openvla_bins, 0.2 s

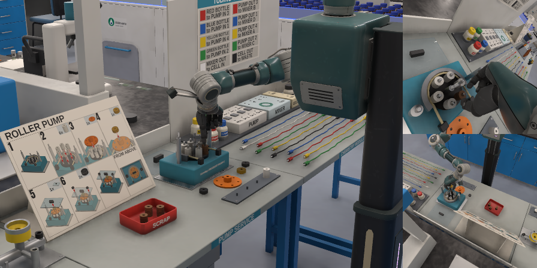R 11 10 1900, 1 94 34, 12 -34 93, 13, tips 15 27 124, 15 67 125, 6 43 74, -10 41 66, -22 39 60. Base. Camera 768, 0 -94 -33

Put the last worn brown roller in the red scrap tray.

128 129 129 128 128 128 35 128 128 128 128 128 128 128 128 128 128 128 128 128 128 128 128 128 128
